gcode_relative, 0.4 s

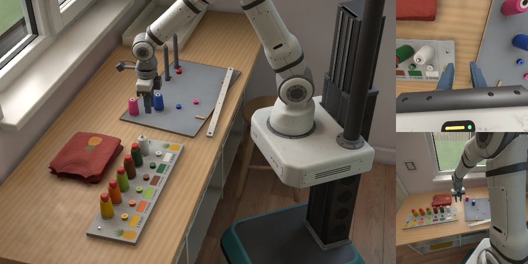R 502 -172 135, 0 0 -100, -47 -88 0, 30. Base. Camera 820 1350 1176, -24 -76 -60, -95 32 -2

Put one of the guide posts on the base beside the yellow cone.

G91 G1 X-51.7 Y-80.7 Z-1.3 A0.3 B-0.4 C4.3 S29.8
